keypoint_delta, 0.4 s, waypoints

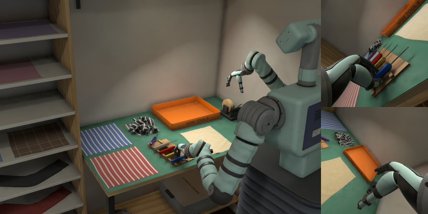R 397 724 1712, 0 100 0, -59 0 81, 81, tips 13 -10 103, 18 89 104, 3 90 105. L 115 985 1457, -20 94 27, 56 34 -75, 14, tips 13 -25 104, 18 -51 105, 4 -51 105. Base. Camera 1013, 1 44 90, 100 -2 0

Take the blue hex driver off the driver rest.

R500500500 L500500500492495510508505490t501482495i499511496m500506497
